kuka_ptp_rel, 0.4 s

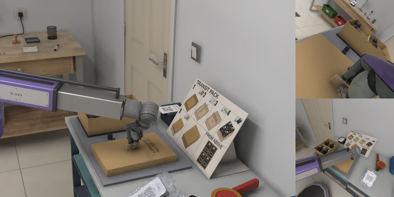R joints 25 83 232 30 -104 -122, 657 -194 64, -1 0 -100, -16 99 0, 1, tips 15 40 121, 23 56 122, 6 55 122, -8 30 75, -18 31 67. Torso joints 699. Base. Camera 219 -1667 945, 30 87 -40, 95 -31 2

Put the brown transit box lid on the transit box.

PTP_REL {A1 0.02, A2 1.01, A3 -3.7, A4 0.20, A5 -0.46, A6 0.86}
GRIP(0.0)
SET_index({index_x 0.0, index_y -1.5, index_z -0.5})
SET_middle({middle_x -0.3, middle_y -1.0, middle_z -0.5})
SET_ring({ring_x 0.2, ring_y -1.4, ring_z -4.9})
SET_little({little_x 0.5, little_y -1.0, little_z -5.4})
